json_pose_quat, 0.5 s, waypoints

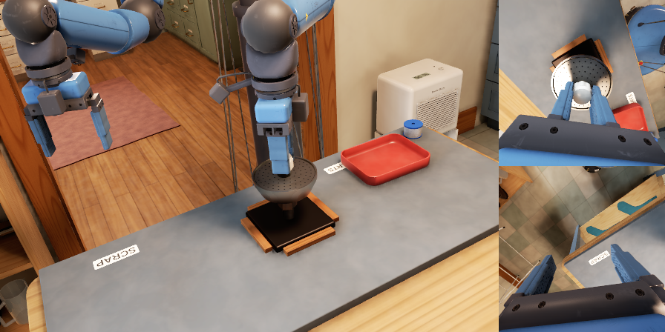R 541 -372 194, 0 0 -100, 0 100 0, 94. L 613 -15 152, 0 0 -100, -97 26 0, 31. Base. Camera 1269 -39 561, -85 -4 -53, 3 99 -13
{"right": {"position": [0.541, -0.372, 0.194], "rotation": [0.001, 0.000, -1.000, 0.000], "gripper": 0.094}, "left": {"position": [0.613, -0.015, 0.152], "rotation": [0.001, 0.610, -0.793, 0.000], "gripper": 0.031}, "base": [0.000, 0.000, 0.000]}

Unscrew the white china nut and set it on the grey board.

{"left": {"rotation": [0.001, 0.943, -0.333, 0.000], "gripper": 0.046}}
